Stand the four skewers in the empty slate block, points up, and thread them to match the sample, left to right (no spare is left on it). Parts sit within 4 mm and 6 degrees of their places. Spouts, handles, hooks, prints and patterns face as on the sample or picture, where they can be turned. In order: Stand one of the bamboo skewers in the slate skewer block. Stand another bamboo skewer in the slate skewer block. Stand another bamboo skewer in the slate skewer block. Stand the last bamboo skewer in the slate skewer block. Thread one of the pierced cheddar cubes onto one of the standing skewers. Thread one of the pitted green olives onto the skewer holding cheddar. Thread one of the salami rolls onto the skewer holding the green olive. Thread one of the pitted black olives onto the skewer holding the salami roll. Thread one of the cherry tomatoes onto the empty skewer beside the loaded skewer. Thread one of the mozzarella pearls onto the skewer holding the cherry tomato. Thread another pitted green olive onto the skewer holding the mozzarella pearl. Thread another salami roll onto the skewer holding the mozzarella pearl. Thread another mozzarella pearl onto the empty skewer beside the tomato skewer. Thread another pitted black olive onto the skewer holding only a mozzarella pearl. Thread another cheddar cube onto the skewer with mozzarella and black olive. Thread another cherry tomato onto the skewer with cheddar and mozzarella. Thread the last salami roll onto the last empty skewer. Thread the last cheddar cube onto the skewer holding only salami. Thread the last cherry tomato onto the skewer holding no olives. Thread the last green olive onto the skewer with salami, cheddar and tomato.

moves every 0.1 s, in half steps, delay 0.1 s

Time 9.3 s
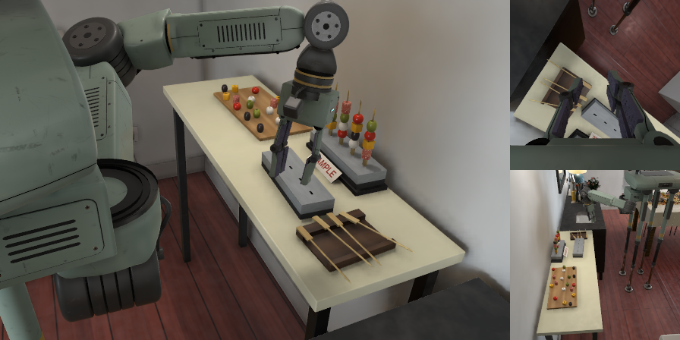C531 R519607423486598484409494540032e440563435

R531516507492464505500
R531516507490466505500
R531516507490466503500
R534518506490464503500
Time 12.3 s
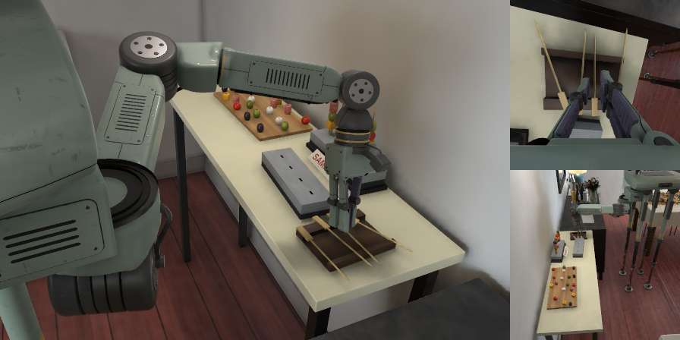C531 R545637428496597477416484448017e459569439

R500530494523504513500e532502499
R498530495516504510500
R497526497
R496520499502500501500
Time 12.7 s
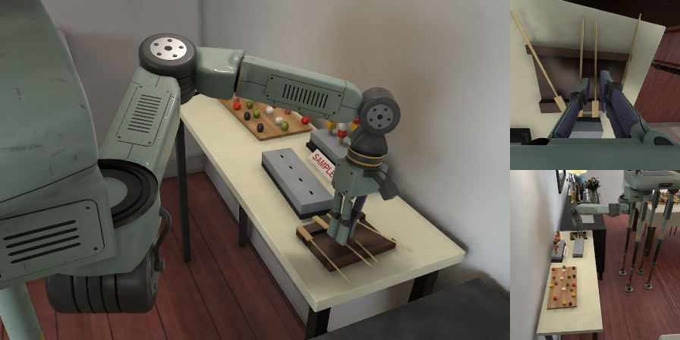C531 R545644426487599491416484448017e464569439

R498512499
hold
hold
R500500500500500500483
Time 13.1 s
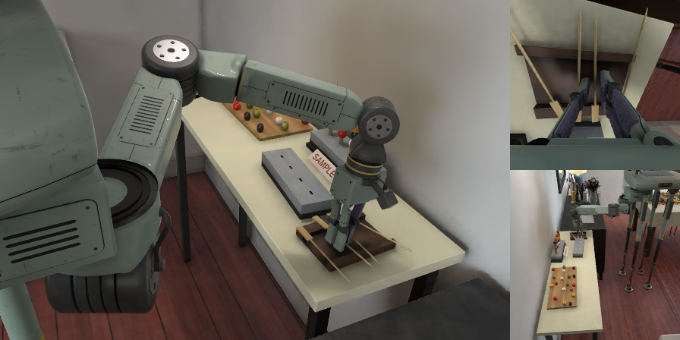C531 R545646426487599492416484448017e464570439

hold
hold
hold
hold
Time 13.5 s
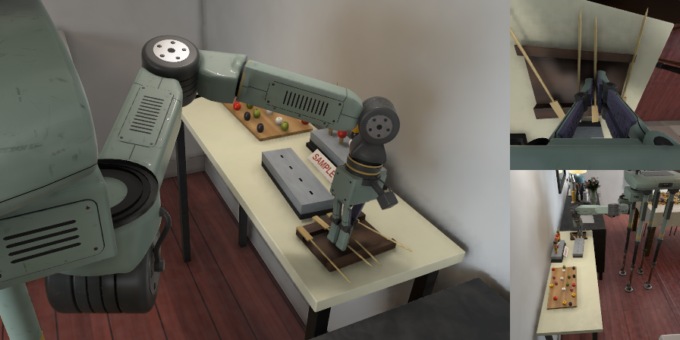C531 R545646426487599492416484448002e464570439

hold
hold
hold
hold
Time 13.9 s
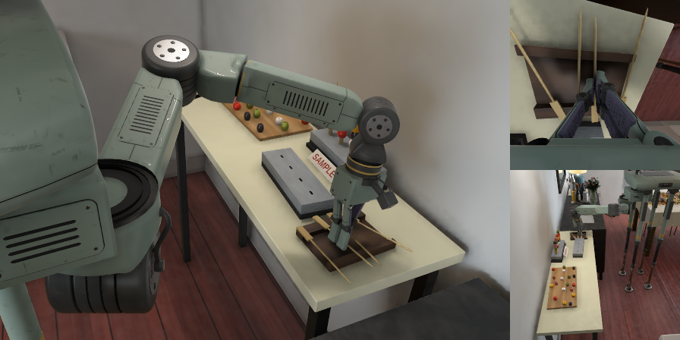C531 R545646426487599492416484448001e464570439

hold
R500486500499498497500
R500472500499494496500
R498460499498484489500e466510505
R497454501495474483500e446520508
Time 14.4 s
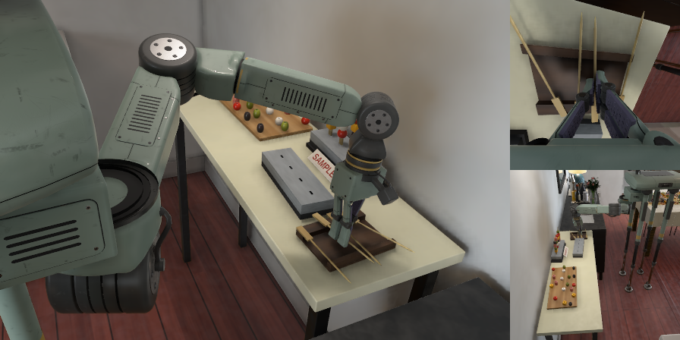C531 R545642426490599491418487445001e460570439

R495452507493470478500
R494454511494470476500
R491462518496472477500
R489470526496472475500
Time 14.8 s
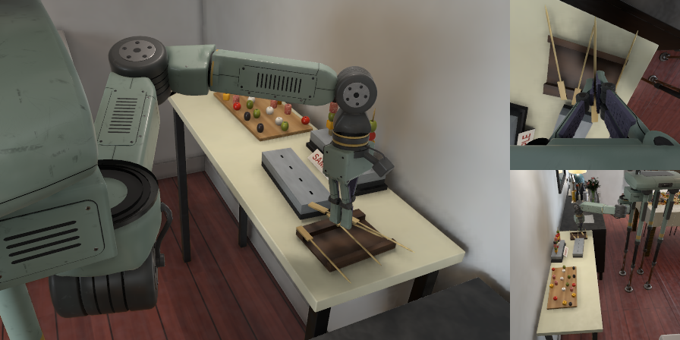C531 R544632428509599487430497428001e446570439

R486476533496472475500
R484478539496472475500
R484482545497472473500
R482484551497472473500
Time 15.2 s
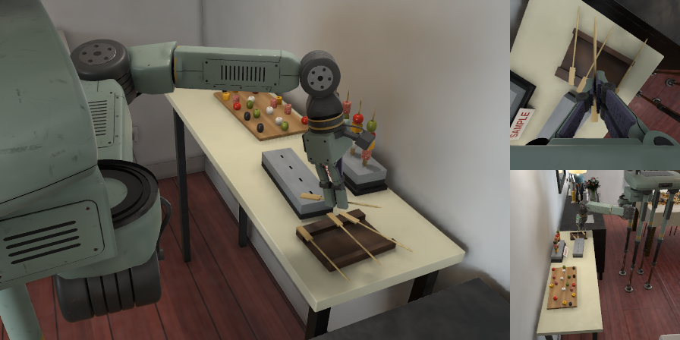C531 R541627435529595489447506415001e431574436

R478486554497474473500
R478486554498476471500
R478486556496476469500
R478486560496476469500
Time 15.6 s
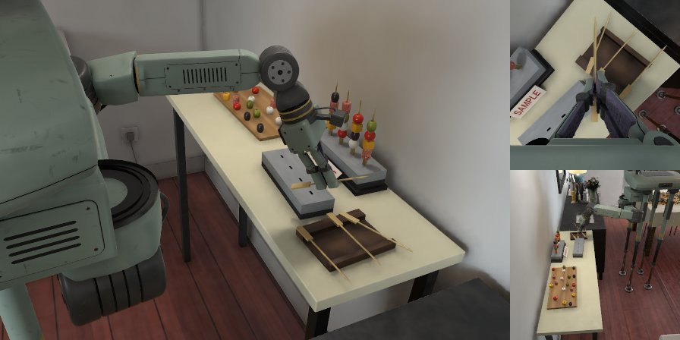C531 R536623447550587495466514407001e416582432

R477488562496478469500
R477488562499480468500
R476486561497480467500
R476486561497482467500
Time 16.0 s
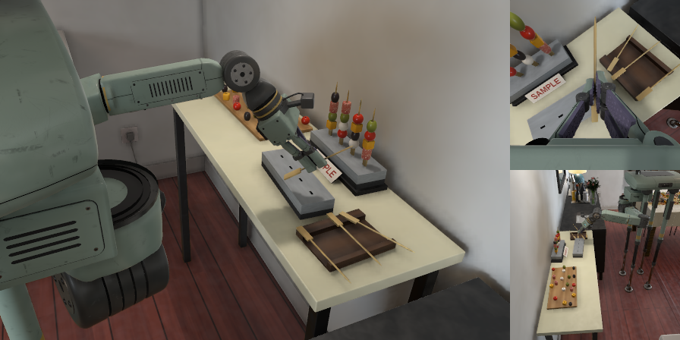C531 R531620460569572502486517403001e404594426

R477488562497484467500
R477488564496486464500
R477486564497488463500
R477486564497488463500
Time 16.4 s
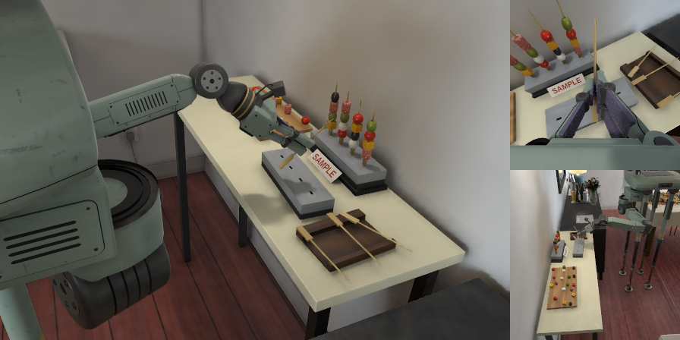C531 R526618473585552509501516401001e399611421

R480490561496488464500
R480490561494490464500
R481492557494492464500
R481496553494492464500
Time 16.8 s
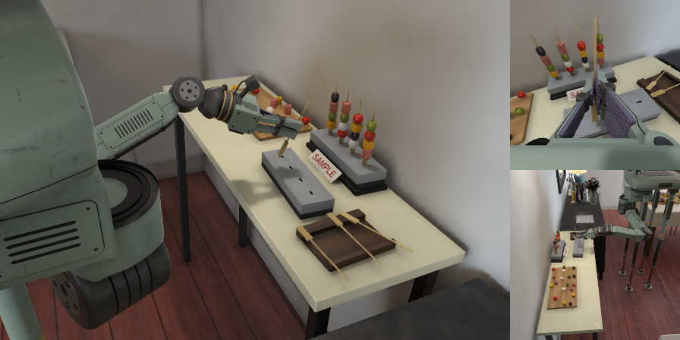C531 R521615487595528515512510401001e402629418

R484502550494492464500
R486508544493494466500
R490516526494496476500
R496518511497498486500
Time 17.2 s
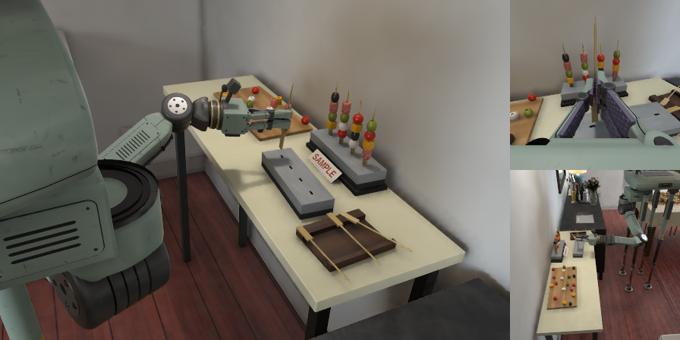C531 R517616496598504518518502402001e409644415

R499512502500498494500
R500508500
hold
R500500500498500499500
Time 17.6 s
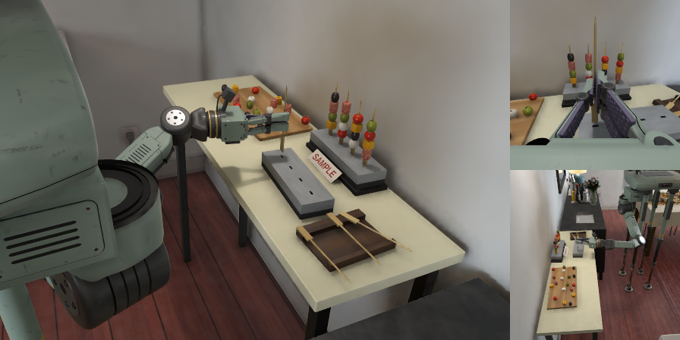C531 R517618497598500519519500402001e410647413

hold
R500500500500500500500
hold
hold
R500508500
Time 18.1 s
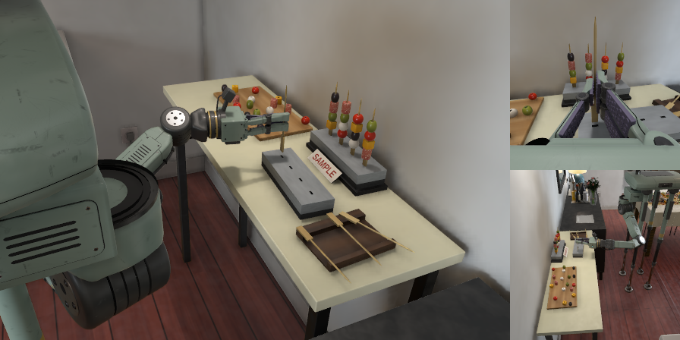C531 R517618497598500519519500402001e410647413

R500514500501502498500
R500516500
R501514498
R501516498
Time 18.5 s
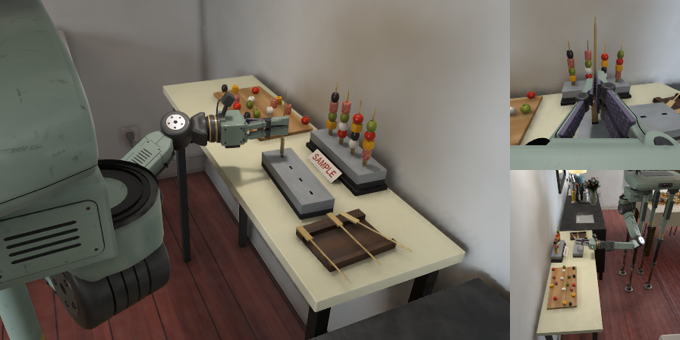C531 R517621497598499519519500402001e411649412

R500518500
R500522500
R500524500
R500522500
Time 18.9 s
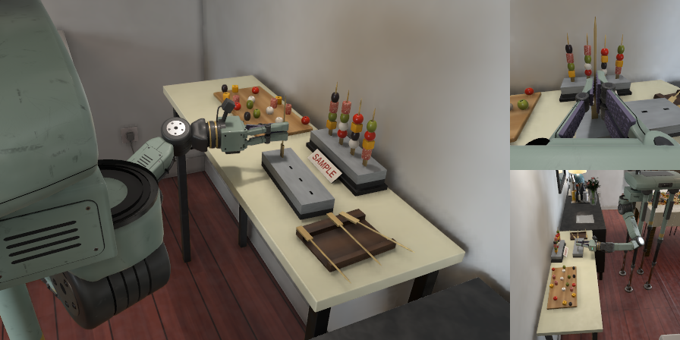C531 R517626497598499519519500402001e412652411

R500516500500500500511
hold
R500502500
hold
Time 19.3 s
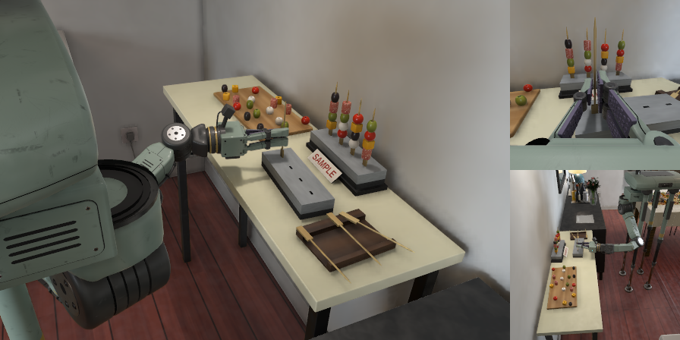C531 R517628497598499519519500402015e413653410

hold
hold
hold
hold
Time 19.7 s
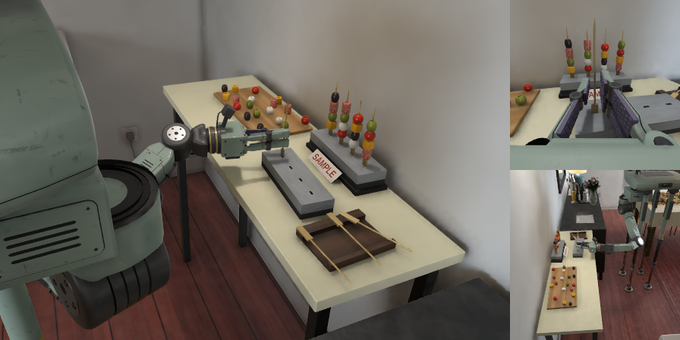C531 R517628497598499519519500402017e413653410

hold
R492496499501502504509
R482492496500506511500
R474488489499510519500
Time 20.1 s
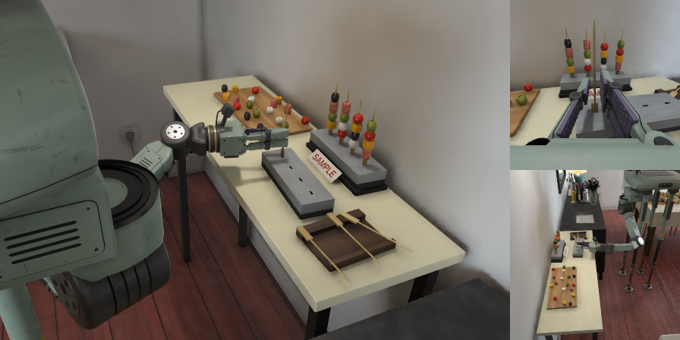C531 R515627496599503517517501401021e411650411

R476488478499514527500
R494490464499518532500
R518496451500518530500
R531500443502520530500e486434527
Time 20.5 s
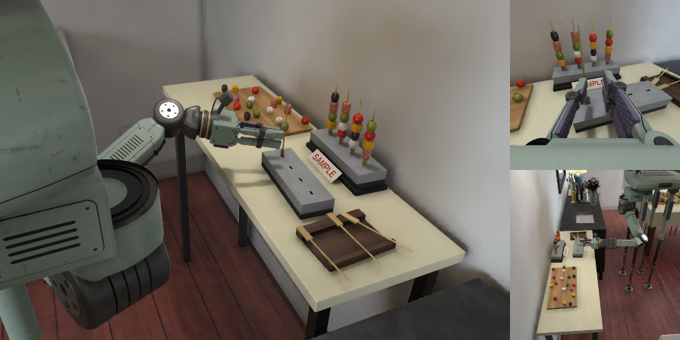C531 R514625489597523505505503400026e405638416

R535500440502522530500
R536500441502524530500
R539502440502524529500
R542500438503526527500
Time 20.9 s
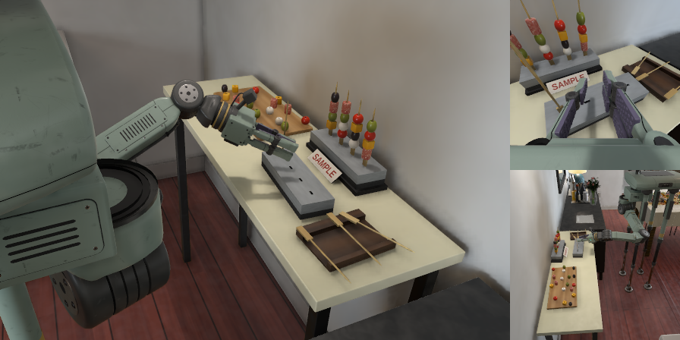C531 R522626476589544490487503401026e405624422

R539500440503526527500
R539500440503526527500
R539502440504528525500
R538502442504530523500
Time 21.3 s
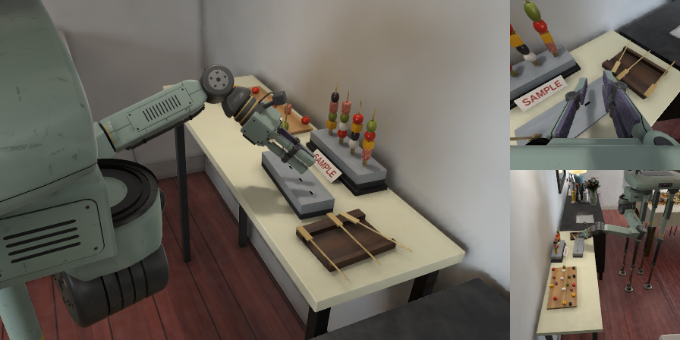C531 R531626463575561475467501406026e412612430

R538502443505530521500
R538500443505530521500
R537502445505530521500
R537502445506530519500
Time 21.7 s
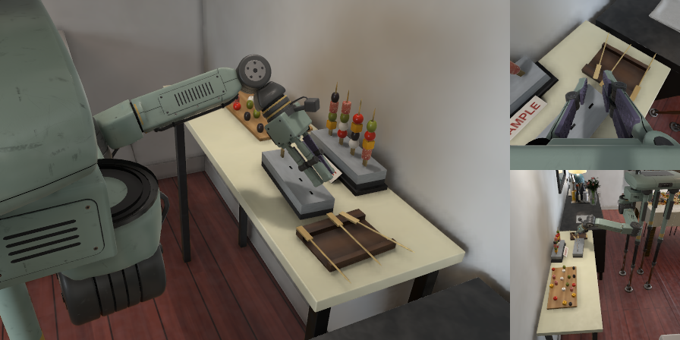C531 R539626451557573462447498415026e424603437

R535502445506532519500
R534502448505532517500
R533504450505532517500
R533506450506532517500
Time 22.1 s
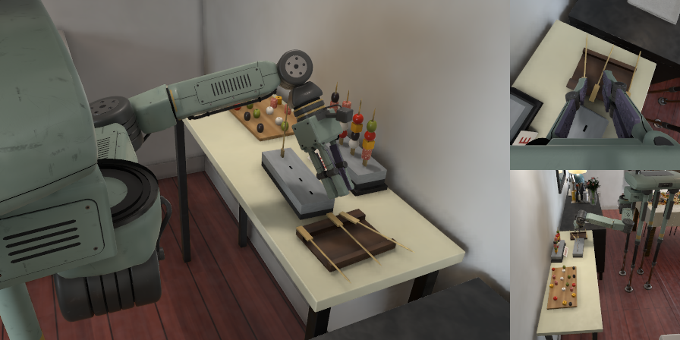C531 R546627440537581454429492430026e439597442

R533506450507534515500
R529508455505532515500
R526510458506532513500
R516514474505524510500
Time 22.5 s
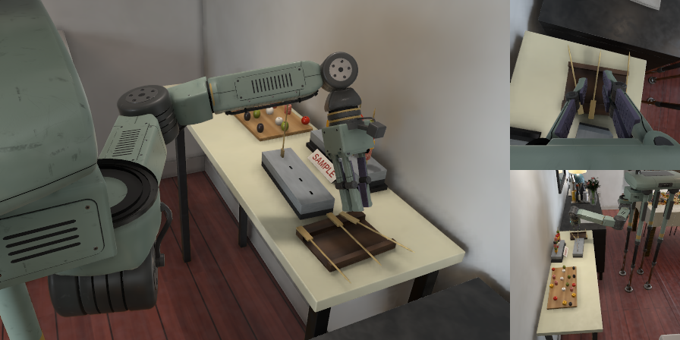C531 R553629430516586451415487449026e456593444

R507514486504518508500
R501510496
R501504498502504501500
hold
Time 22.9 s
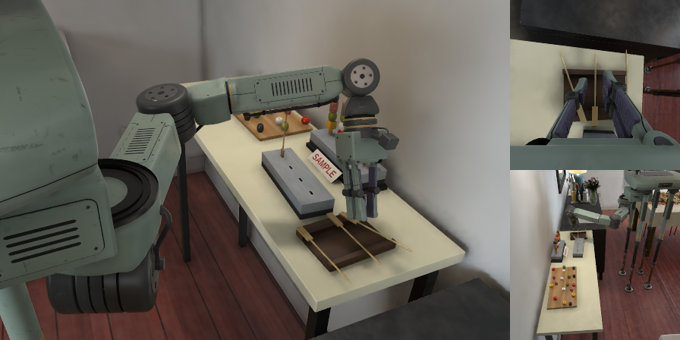C531 R554631428509587452412484456026e461592444

R500502500
hold
hold
hold
R500502500504500501491e504488499
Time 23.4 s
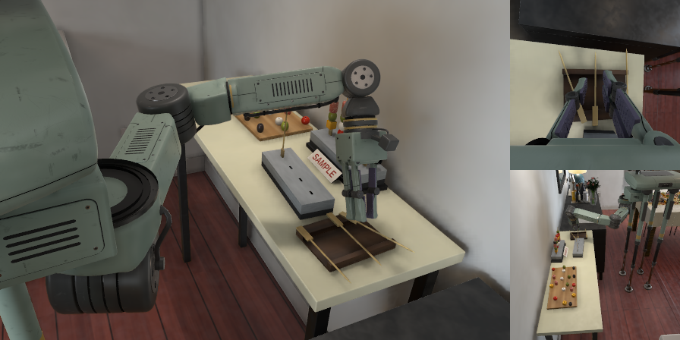C531 R554631428508587452412484456026e461592444

R499508497511502506500
R499514497520504509500
R499518497528506512500
R497520497529506515500
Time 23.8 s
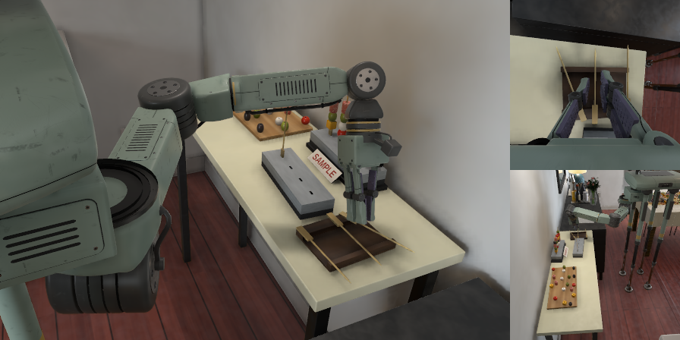C531 R554633428503592461411485456017e463587443

R497522497531504515500
R497524497531504515500
R497526497529506515500
R497528497524506511500
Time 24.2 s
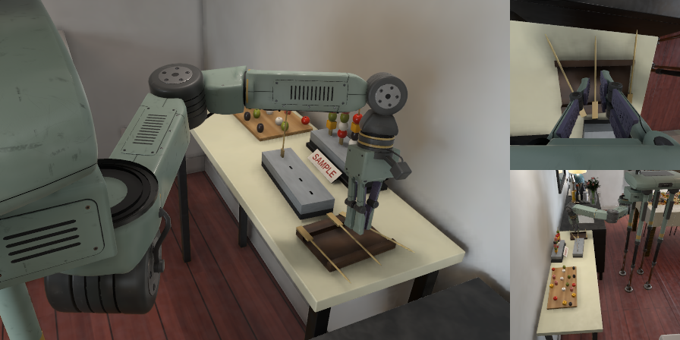C531 R553638427491598483412484456017e469580441

R497530497517502506500
R497526497508500503500
R496520499
R498510499
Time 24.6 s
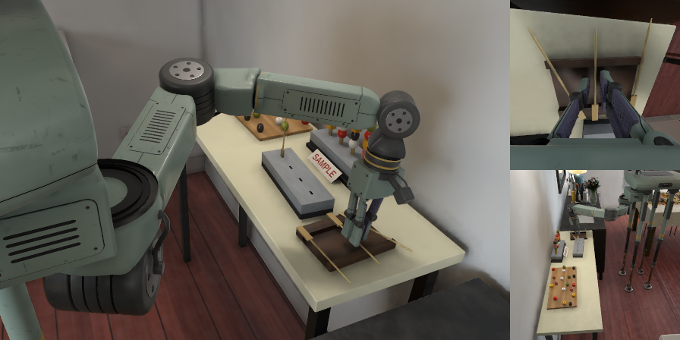C531 R552644427486599493412484456017e471580441

hold
R500500500
R500500500500500500483
hold
hold
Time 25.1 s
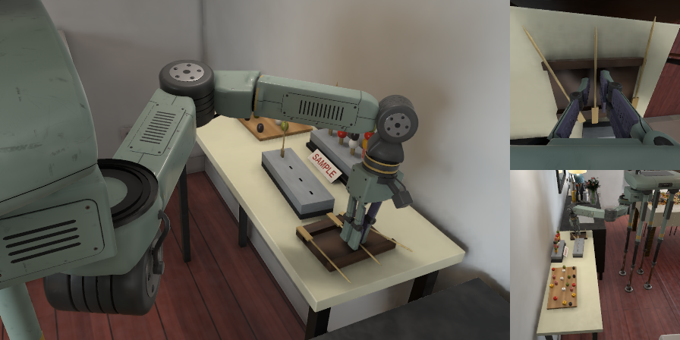C531 R552645426486599493412484456015e471580441

hold
hold
hold
hold
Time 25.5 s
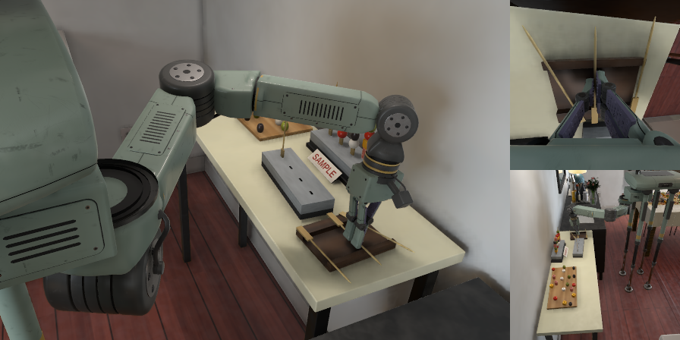C531 R552645426486599493412484456002e471580441

hold
hold
hold
R500488500
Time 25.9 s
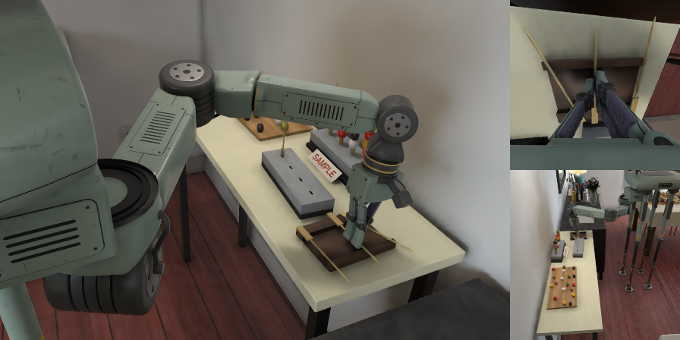C531 R552645426486599493412484456002e471580441

R500474500499496497500
R498462499497484490500
R497456501495474483500
R497454503495472479500
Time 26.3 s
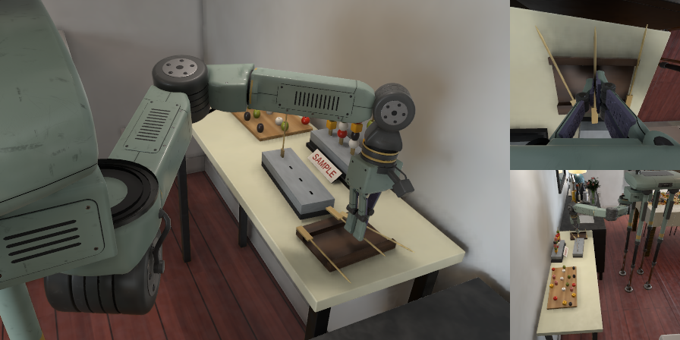C531 R552637426494599490416489447002e466578441

R495458507495472479500
R491464512495472479500
R489468517494470476500
R487474523494472476500
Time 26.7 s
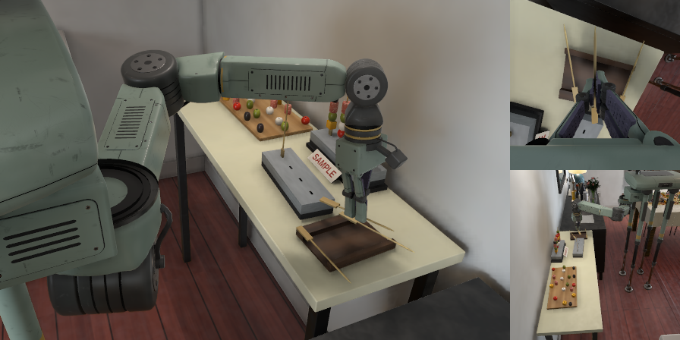C531 R550629429513598487428500430002e453577441

R483478528496472477500
R483482530496472477500
R481482534496472475500
R479484539496474475500
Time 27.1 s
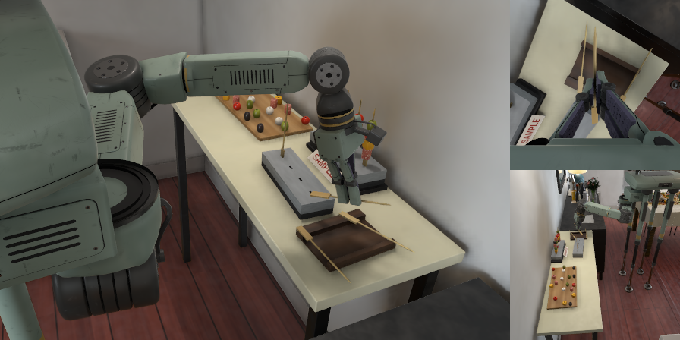C531 R547625435533594489445509417002e437580440

R479486539496474475500
R479488541497474473500
R478486543498476471500
R475486544498478471500
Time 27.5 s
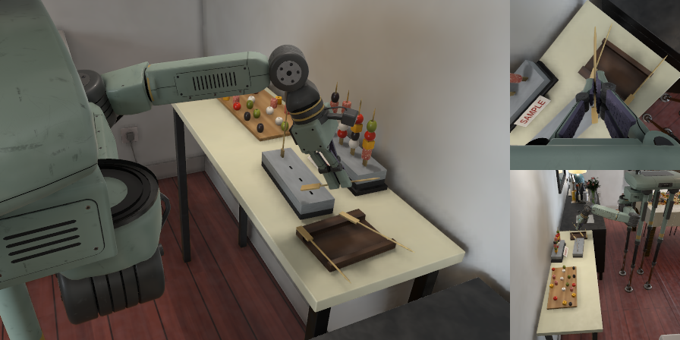C531 R542622444552585495465516408002e422587436

R475486546496478471500
R475486546496480471500
R474486548496480471500
R474488548496482469500
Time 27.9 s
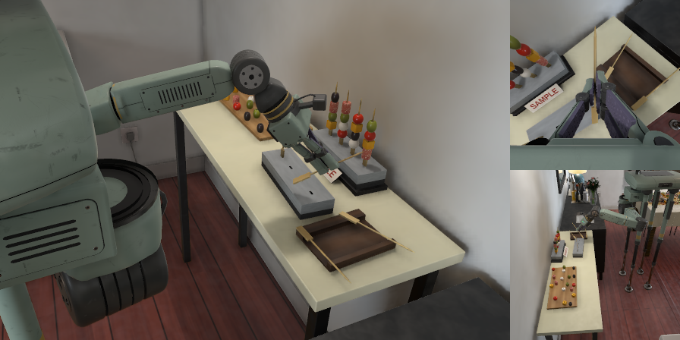C531 R536619454570572502484519403002e409598430

R476488549495484466500
R476486549495486466500
R473486550495486466500
R475486546495488466500
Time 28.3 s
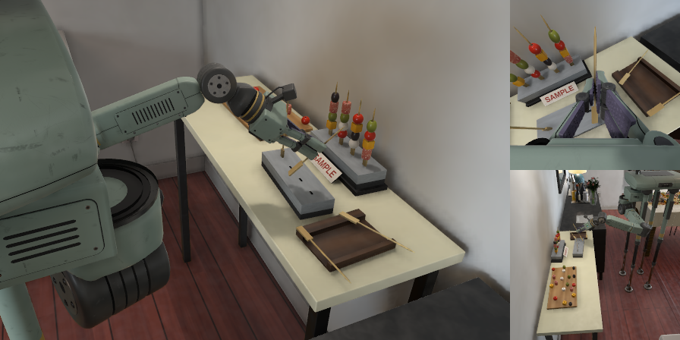C531 R531616465585552509499518402002e401613423

R477488547493488466500
R477488547491490465500
R477490545493492466500
R478494543493492466500
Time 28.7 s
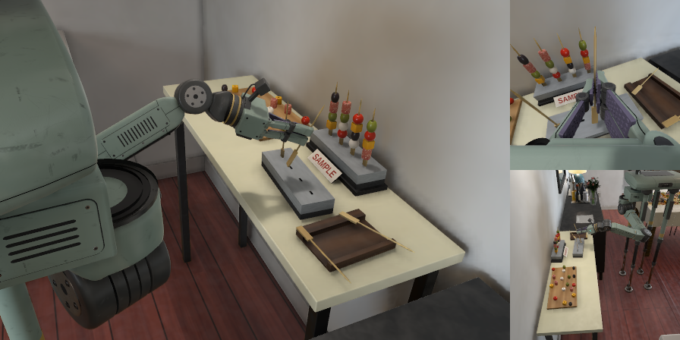C531 R525613475594530513510512401002e401630417

R481496542492492463500
R483502536491492465500
R487510531493494468500
R491514520496496477500
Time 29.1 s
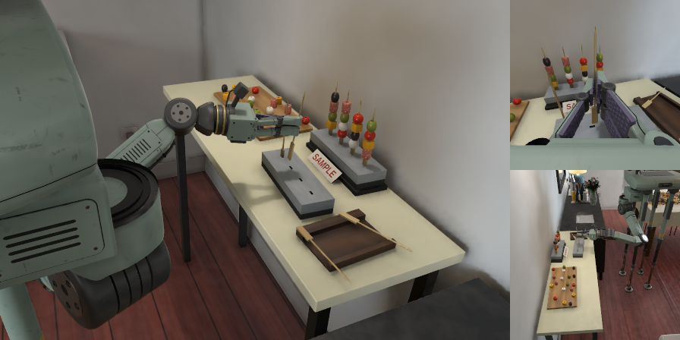C531 R521613483598506517517503402002e407647410

R497518508498498489500
R500512500499498496500
R500506500
R500502500498500499500
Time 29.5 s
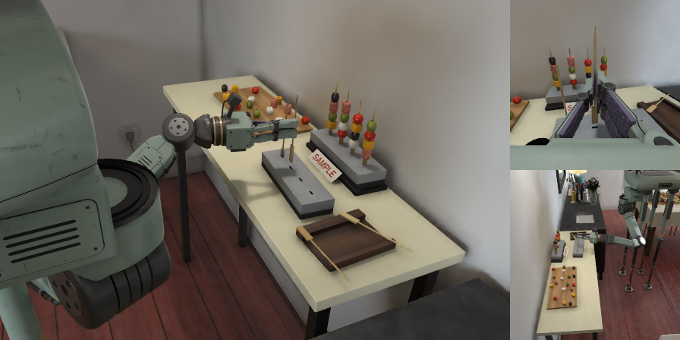C531 R521616484598500519519501402002e409652407

R500502500
hold
hold
hold
R500506500
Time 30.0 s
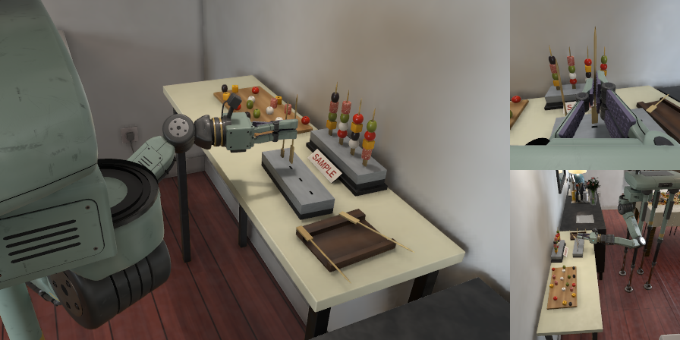C531 R521616484598500519519500402002e409653407

R500512500501500498500
R500516500
R498518499501500498500
R498518499
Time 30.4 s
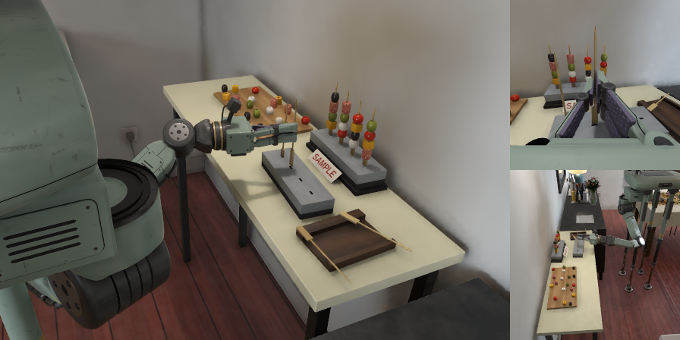C531 R521619484598499519519500402002e410655406

R500518500
R500522500
R500524500
R500522500
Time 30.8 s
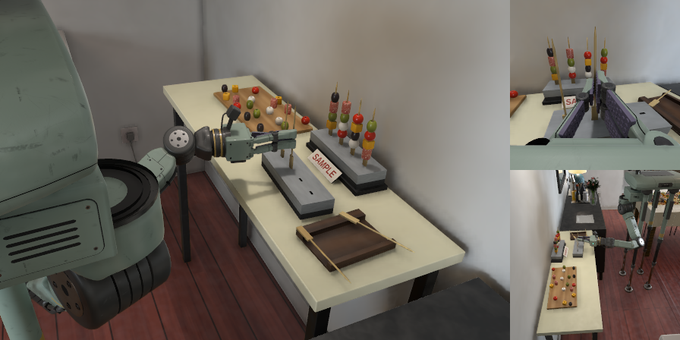C531 R521624484598498519519500402002e412658404

R500516500500500500511
R500508500
hold
hold
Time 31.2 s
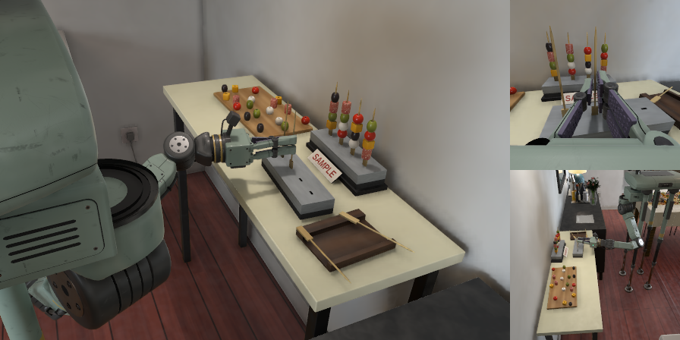C531 R521626484598498519519500402015e412659403

hold
hold
hold
hold
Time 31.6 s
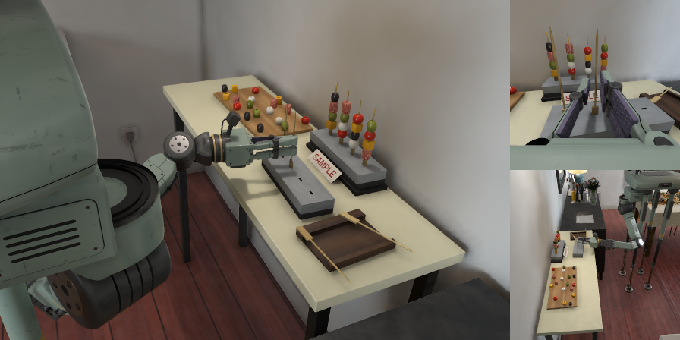C531 R521626484598498519519500402017e412659403

hold
hold
hold
hold
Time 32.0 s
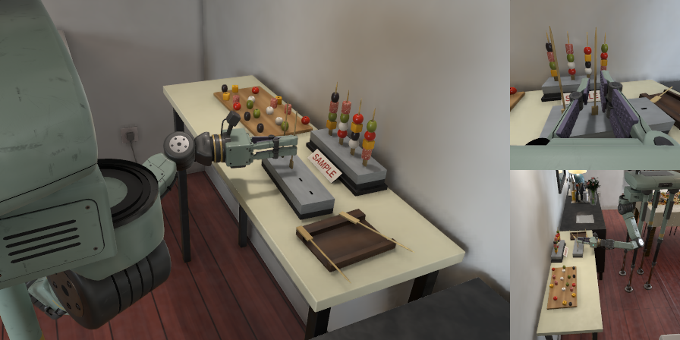C531 R521626484598498519519500402017e412659403

hold
hold
R492496499501502504509
R482494496503504510500
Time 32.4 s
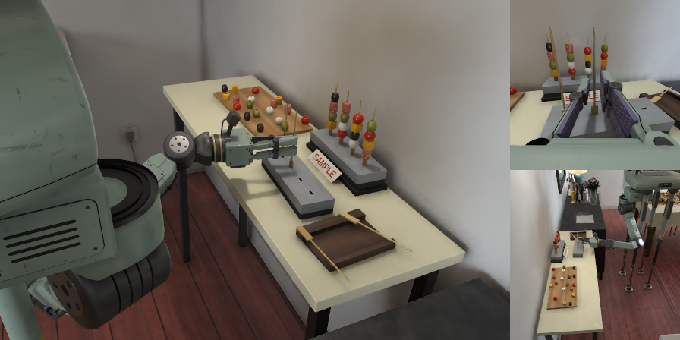C531 R520626483598500518518500402017e411658403

R477490487505506517500e464460510
R481488476504510525500
R500490464506512530500
R527498455508514531500
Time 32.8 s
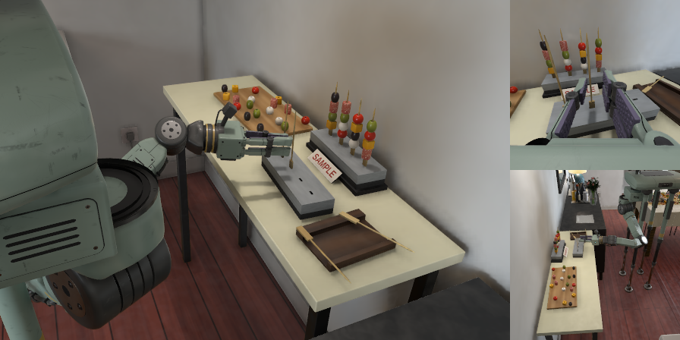C531 R517623479598515512511507401026e403648407

R543502447508516531500
R545502446506516530500
R548502445508516531500
R548504445508518531500
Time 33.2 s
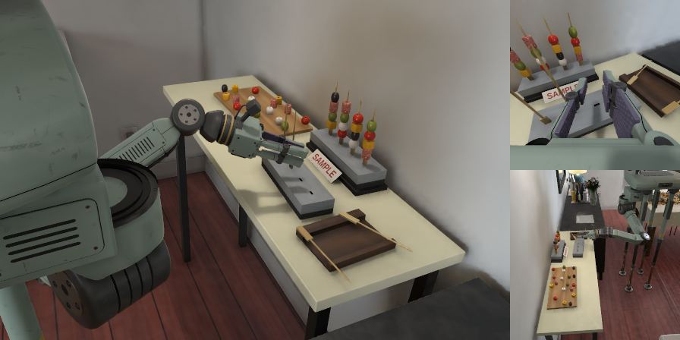C531 R527624467593537503497513401026e402633416

R548504445509520529500
R547504447509520529500
R549504448507520528500
R549502448508522526500
